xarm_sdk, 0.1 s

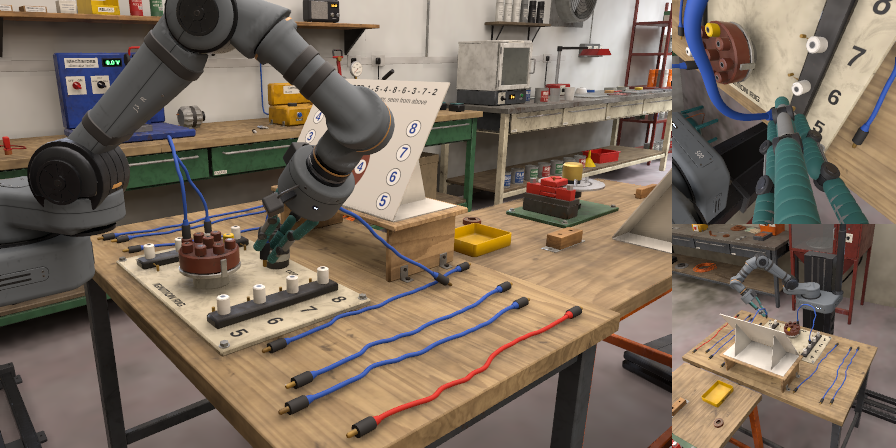R 398 -209 144, -11 66 -74, 84 -34 -42, 20. Base. Camera -46 -970 446, 58 76 -29, 79 -61 -1
arm.set_servo_cartesian([397.6, -208.9, 144.0, -150.4, -31.1, 51.6])
arm.set_gripper_position(131)
base.move(0.0, 0.0, 0.0)

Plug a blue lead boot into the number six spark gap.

arm.set_servo_cartesian([398.1, -190.3, 130.2, -153.6, -37.0, 56.4])
arm.set_gripper_position(0)
